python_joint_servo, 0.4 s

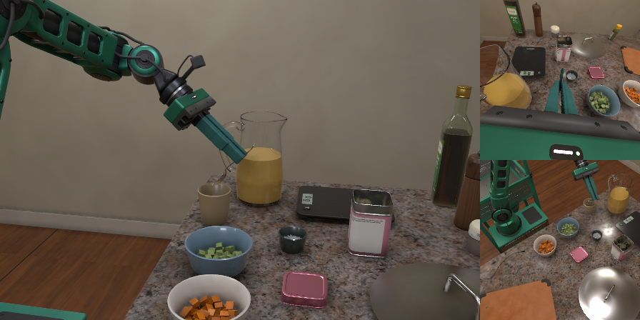R joints -79 18 2 102 69 33 36, 636 383 164, 75 -14 -64, -18 -98 0, 7. Camera 786 -543 491, -15 93 -34, 99 16 1
arm.servo_j([-1.372, 0.308, 0.027, 1.777, 1.198, 0.581, 0.635])
arm.gripper.move(0.007)

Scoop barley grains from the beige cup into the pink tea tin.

arm.servo_j([-1.391, 0.342, 0.038, 1.845, 1.217, 0.498, 0.728])
arm.gripper.move(0.000)
